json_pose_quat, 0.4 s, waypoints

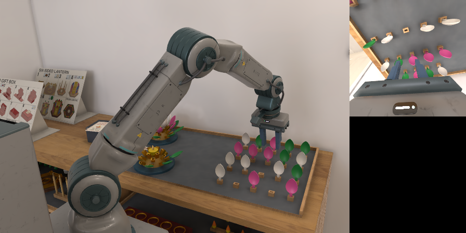R 625 -265 110, 23 -2 -97, 14 99 1, 39. Base. Camera -364 -496 568, 80 50 -33, 51 -86 -5
{"arm": {"position": [0.625, -0.265, 0.110], "rotation": [0.117, 0.070, 0.991, -0.004], "gripper": 0.039}, "base": [0.000, 0.000, 0.000]}

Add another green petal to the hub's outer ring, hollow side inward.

{"arm": {"position": [0.644, -0.307, 0.086], "rotation": [0.200, -0.011, 0.980, 0.002]}, "base": [-0.001, 0.000, 0.000]}
